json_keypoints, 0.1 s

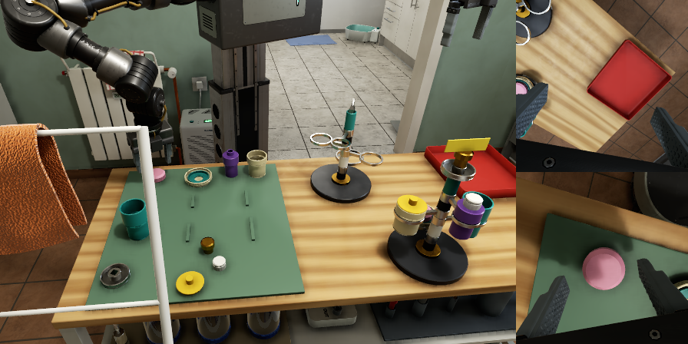R 214 -444 63, -17 -2 -98, -8 100 0, 74. L 562 264 393, 0 0 -100, 0 100 0, 110. Base. Camera 1112 -619 647, -71 40 -58, 50 87 0
{"right": {"points": [235.0, -442.3, 180.8, 217.9, -490.9, 62.8, 210.6, -397.6, 62.5]}, "left": {"points": [562.2, 264.0, 513.4, 562.1, 329.0, 393.4, 562.2, 199.0, 393.4]}, "base": [0.0, 0.0, 0.000]}

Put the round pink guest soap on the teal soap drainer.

{"right": {"points": [235.2, -442.4, 161.7, 218.4, -490.1, 43.2, 211.2, -396.9, 43.6]}, "left": {"points": [562.6, 264.1, 513.2, 562.4, 329.1, 393.2, 562.5, 199.1, 393.2]}}
